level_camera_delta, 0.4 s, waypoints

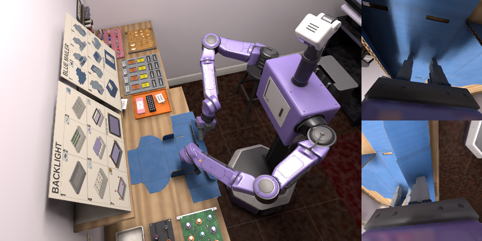R 39 1136 688, -26 92 -30, 92 33 21, 0. L -31 1164 594, -10 90 42, -98 -1 -22, 40. Base. Camera 1184, -5 82 57, 100 6 0

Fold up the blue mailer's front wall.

R492511498500500498500 L501508501500500499501 B500500500
